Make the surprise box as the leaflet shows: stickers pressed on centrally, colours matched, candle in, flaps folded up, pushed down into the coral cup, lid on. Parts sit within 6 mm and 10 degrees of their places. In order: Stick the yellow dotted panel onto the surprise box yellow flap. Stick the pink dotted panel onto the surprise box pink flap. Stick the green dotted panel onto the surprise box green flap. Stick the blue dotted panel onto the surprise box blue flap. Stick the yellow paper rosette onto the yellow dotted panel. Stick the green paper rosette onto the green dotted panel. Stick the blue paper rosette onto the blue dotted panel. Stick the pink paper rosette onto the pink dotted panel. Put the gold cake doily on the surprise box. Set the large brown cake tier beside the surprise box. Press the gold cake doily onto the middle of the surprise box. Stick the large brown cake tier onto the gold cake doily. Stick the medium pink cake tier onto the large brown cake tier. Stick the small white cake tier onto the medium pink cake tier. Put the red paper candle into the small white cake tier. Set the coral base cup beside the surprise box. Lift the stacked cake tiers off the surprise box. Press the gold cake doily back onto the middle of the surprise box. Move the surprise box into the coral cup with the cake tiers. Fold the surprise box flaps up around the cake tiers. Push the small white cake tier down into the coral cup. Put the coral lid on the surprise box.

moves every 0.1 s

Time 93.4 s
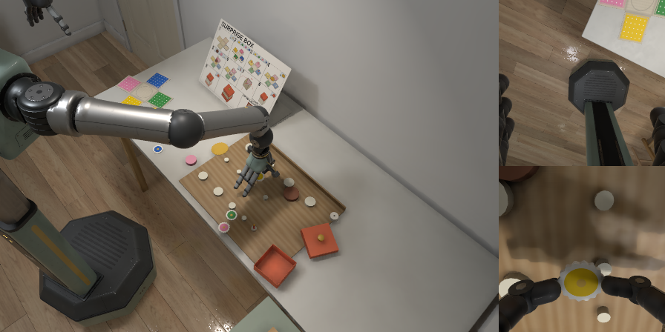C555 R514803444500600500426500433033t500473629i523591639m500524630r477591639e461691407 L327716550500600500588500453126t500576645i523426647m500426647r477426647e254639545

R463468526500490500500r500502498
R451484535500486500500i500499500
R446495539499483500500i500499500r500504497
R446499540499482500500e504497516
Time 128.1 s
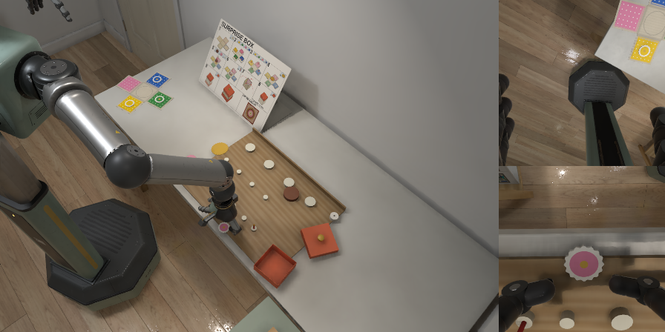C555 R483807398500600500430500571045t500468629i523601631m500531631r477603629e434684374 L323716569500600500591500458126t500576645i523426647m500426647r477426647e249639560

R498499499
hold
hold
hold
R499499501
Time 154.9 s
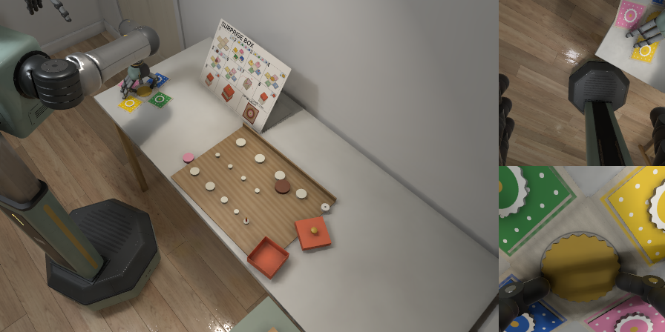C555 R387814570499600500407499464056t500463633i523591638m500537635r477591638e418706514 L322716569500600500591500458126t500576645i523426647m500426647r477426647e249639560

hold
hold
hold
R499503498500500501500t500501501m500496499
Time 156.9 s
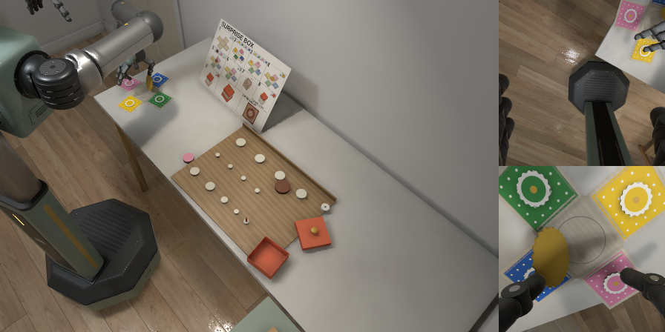C555 R387794570499600500407499464068t500457640i523591638m500543642r477591638e423693513 L322716569500600500591500458126t500576645i523426647m500426647r477426647e249639560

R500499498
Rt500498502i500501499m500502501r500501499
Rt500488505i500505497m500511504r500504497
Rt500476507i500508495m500517506r500508495
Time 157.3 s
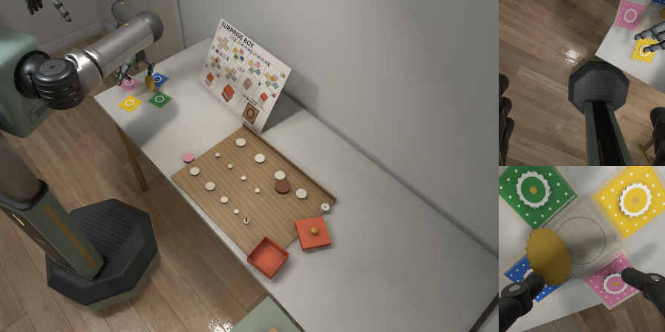C555 R387794570499600499407499464074t500455641i523592637m500546643r477592637e423693513 L322716569500600500591500458126t500576645i523426647m500426647r477426647e249639560

Rt500471504i500510493m500525504r500510493
Ri500507494m500517502r500508494
Rt500488500m500514499
Rt500495499m500506499
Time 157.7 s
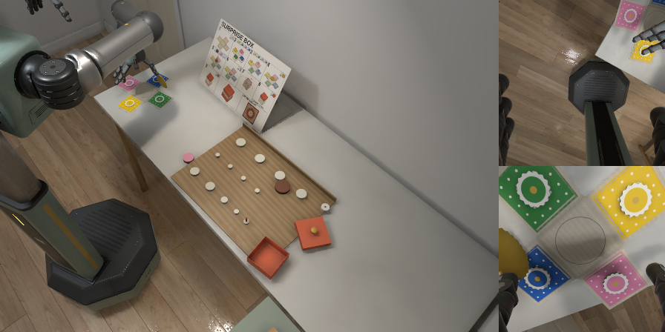C555 R387794570499600499407499464125t500427646i523600631m500570647r477601631e423693513 L322716569500600500591500458126t500576645i523426647m500426647r477426647e249639560

Rt500496499r500502498
Rt500498499i500503498r500502498
hold
Ri500504496
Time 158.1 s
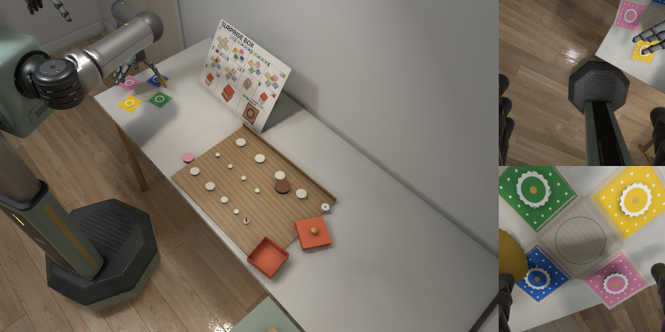C555 R387794570499600499407499464126t500425645i523601631m500574647r477601631e423693513 L322716569500600500591500458126t500576645i523426647m500426647r477426647e249639560

Ri500502498
R508499492t500504500m500497500
R521499481t500507500m500493500
R535499470501501499500t500510500m500490500
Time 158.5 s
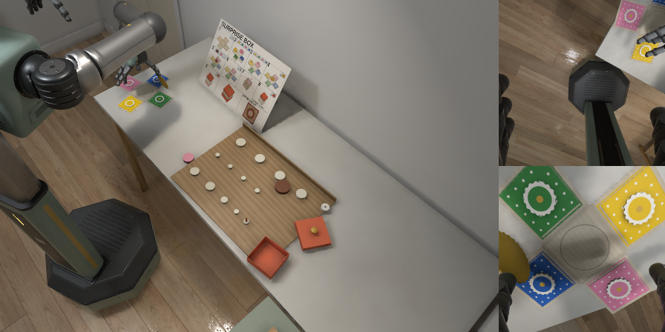C555 R390794566499600499407499464124t500428645i523603629m500570647r477601631e428692510 L322716569500600500591499458126t500576645i523426647m500426647r477426647e249639560

R545499460t500511500m500489500
R549500456500502500500t500509500m500489500e542495460
R552500454500504500500t500508499m500489499e540494456
R551499455500504500500t500506499m500490499
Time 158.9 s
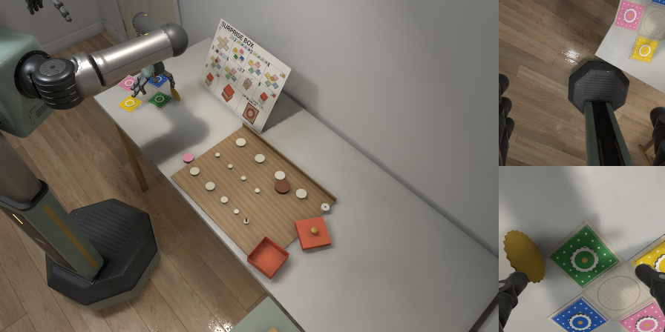C555 R408794551500600500406500467102t500438646i523603629m500559647r477601631e447690492 L322716569500600500591500458126t500576645i523426647m500426647r477426647e249639560

R551499454499504500500t500506500m500489500
R550499455499504500500t500506500m500495500
R551500454500504500500t500508500m500494500
R552500454500504500500t500509500m500495500e519494446
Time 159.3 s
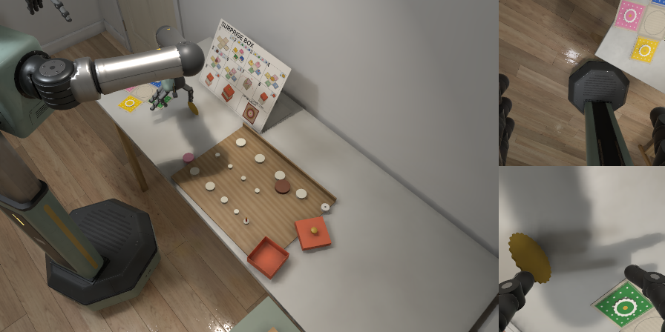C555 R433794528500600500404500473085t500446645i523603629m500548647r477601631e460689468 L322716569500600500591500458126t500576645i523426647m500426647r477426647e249639560

R551499454500504500500t500509500m500496500
R550498455500504499500t500503500i500498502m500489500r500501499
R550499454500504499500t500497500i500500501m500499500r500502498
R550499455500504500500t500499500
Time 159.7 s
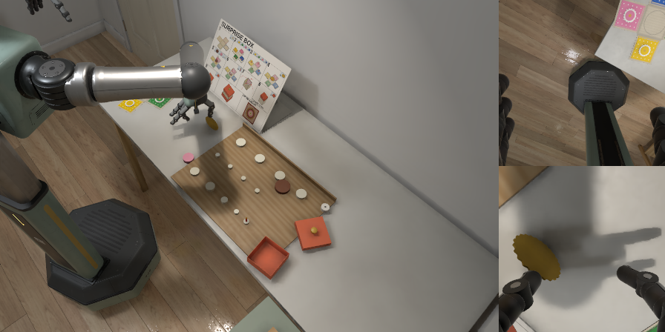C555 R456794509500600501402500479071t500451645i523602630m500540647r477600632e464687444 L322716569500600500591500458126t500576645i523426647m500426647r477426647e249639560

R551499454500504500500t500503500
R549499455500504500500r500504497
R549500454499504500500t500504500i500501499
R549500456499504499500
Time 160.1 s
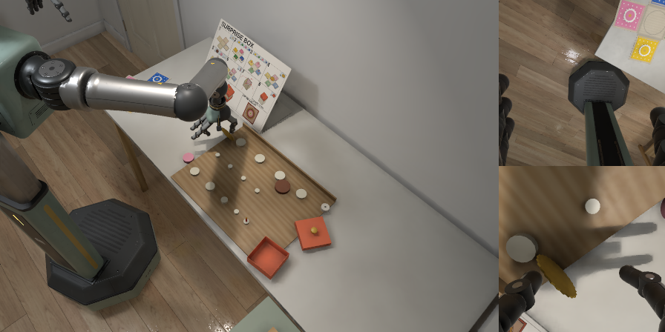C555 R478794488499600500401499485072t500453645i523601630m500543647r477602630e463687425 L322716569500600500591500458126t500576645i523426647m500426647r477426647e249639560

R550499455500504499500r500501499
R548498456500504499500
R548498456500504500500i500502498
R549499455500504500500
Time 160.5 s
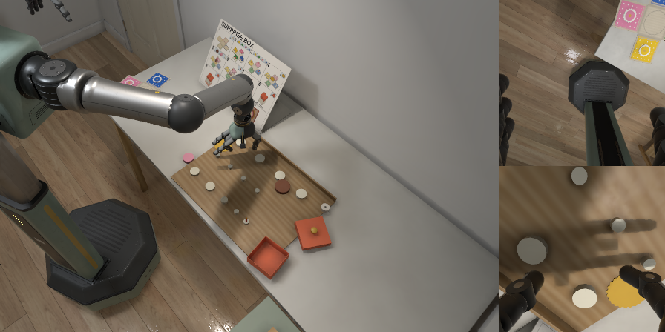C555 R501794469500600500400500491071t500454645i523601630m500543646r477603629e461688417 L322716569500600500591500458126t500576645i523426647m500426647r477426647e249639560

R549499455500505499500
R548500457500504499500e503500511
R548502457500503499500
R543506463501503499500
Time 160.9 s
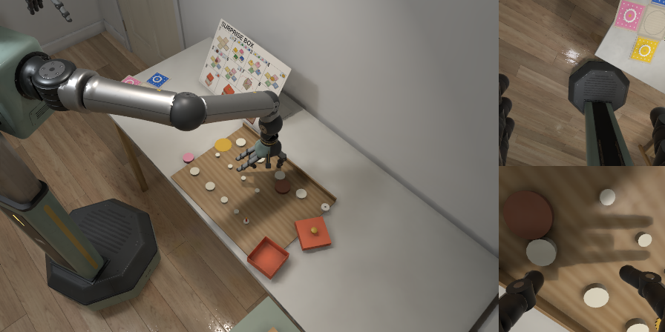C555 R520794451499600500400499496071t500454645i523601631m500543646r477603629e463689421 L322716569500600500591500458126t500576645i523426647m500426647r477426647e249639560

R535514467
R526516476
R516516485
R508511491
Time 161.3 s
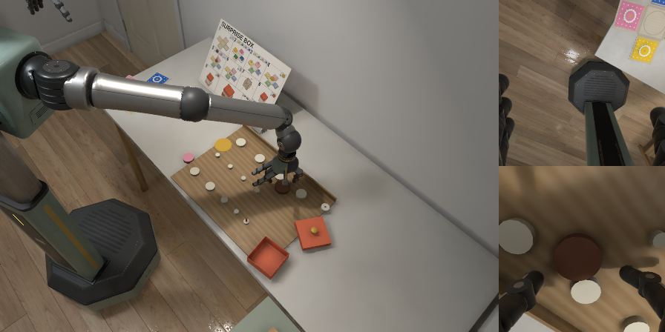C555 R536801438499600501400499497071t500454645i523601631m500543646r477603629e463699436 L323716569500600500591500458126t500576645i523426647m500426647r477426647e249639560

R502504496
hold
hold
hold
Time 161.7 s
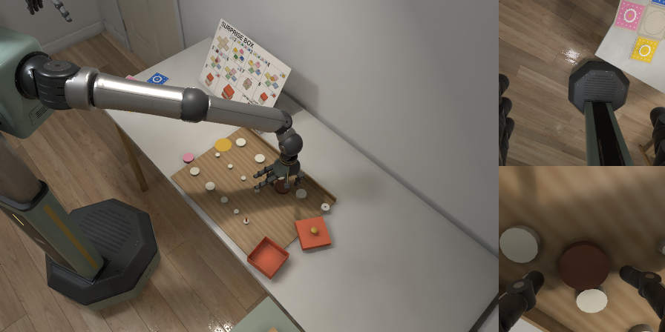C555 R537802437500600500400500497071t500454645i523601631m500543646r477603629e463701437 L322716569500600500591500458126t500576645i523426647m500426647r477426647e249639560

hold
R497499500
R496498501
R496497500
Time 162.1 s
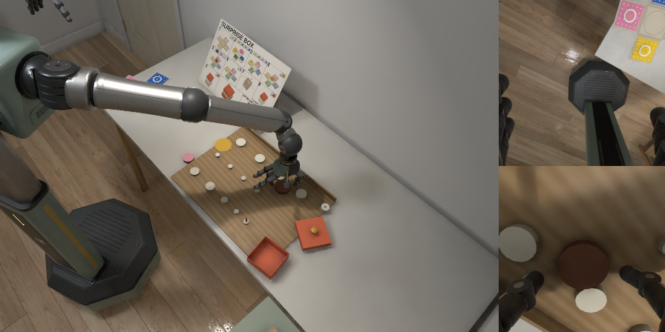C555 R536803438500600501400500497071t500454645i523601631m500543646r477603629e463700437 L323716569500600500591500458126t500576645i523426647m500426647r477426647e249639560

hold
hold
hold
R498506502
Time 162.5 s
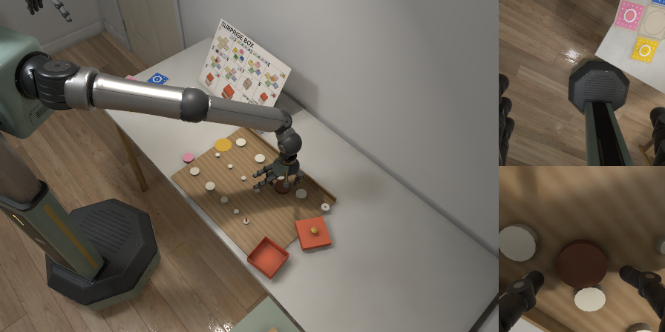C555 R536802438500600501400500498071t500454645i523601631m500543646r477603629e463700436 L322716569500600500591500458126t500576645i523426647m500426647r477426647e249639560

R498512503
R499513502499501500500
R499511501
R498509500
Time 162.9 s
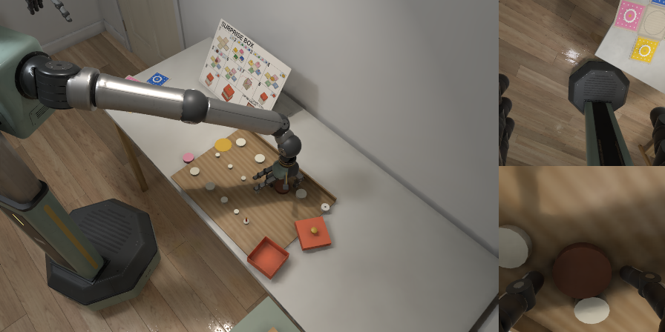C555 R536808439500600500400500498071t500454645i523601631m500543646r477603629e462706441 L322716569500600500591500458126t500576645i523426647m500426647r477426647e249639560

R498506499
R498504500
R497504500
R498505500
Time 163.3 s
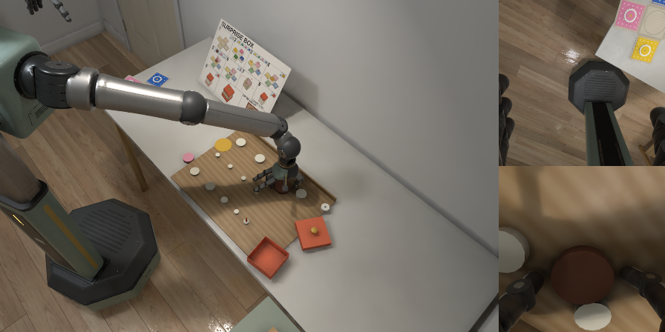C555 R536810439500600500400500498071t500454645i523601631m500543646r477603629e461708441 L322716569500600500591500458126t500576645i523426647m500426647r477426647e249639560

hold
hold
R498501500500500500500t500501500i500502498m500498501
R498497500t500505500m500494501
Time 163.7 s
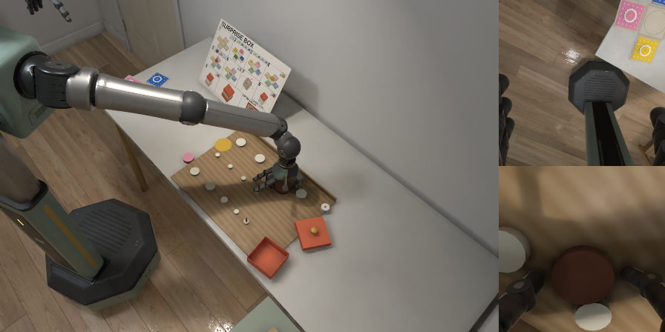C555 R536810439500600499400500498071t500455645i523601631m500544646r477603629e461708442 L322716569500600500591500458126t500576645i523426647m500426647r477426647e249639560

Rt500509500m500491501
R498497499t500511500i500502498m500488500
Rt500502500m500495500r500499501
Rt500506499i500499501m500490498r500495504
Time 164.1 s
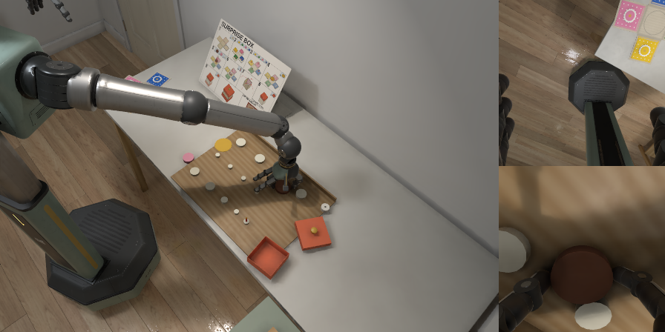C555 R536809439500600499400500498055t500462645i523600631m500535647r477603629e462707441 L322716569500600500591500458126t500576645i523426647m500426647r477426647e249639560

R498498500t500507499i500495504m500490498r500494505
Rt500508499i500493506r500494505
Rt500508499i500492506m500491499r500494505
Ri500493505m500490499r500494505
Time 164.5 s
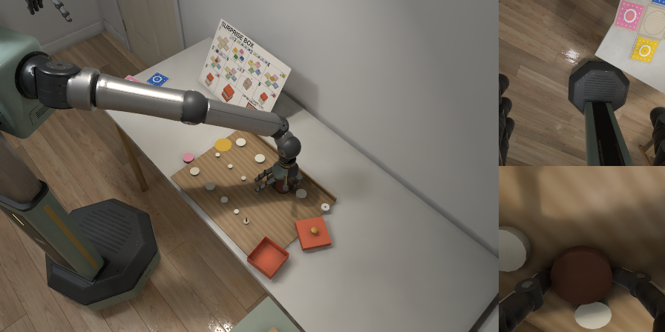C555 R536809439500600500400500498053t500463645i523595636m500534646r477597634e462707441 L322716569500600500591500458126t500576645i523426647m500426647r477426647e249639560

Ri500494504r500493505
Ri500495503r500493505
hold
Ri500495503r500495503
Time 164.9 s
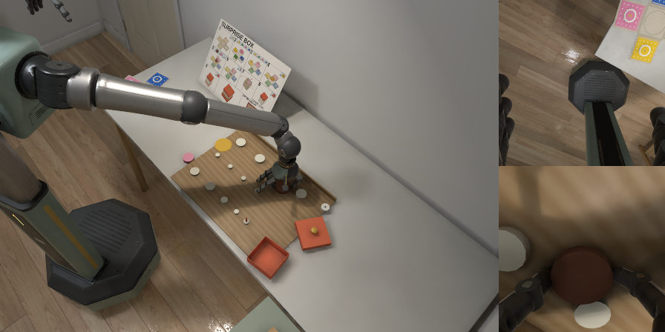C555 R536809439500600499400500498053t500464645i523590639m500534647r477589640e462707441 L322716569500600500591500458126t500576645i523426647m500426647r477426647e249639560

R499497500i500494503m500491498r500497502
R498485500500500499500t500506499i500495503m500492499r500499501
R495472502t500505499m500493499
R483466511500498500500i500498501r500503498
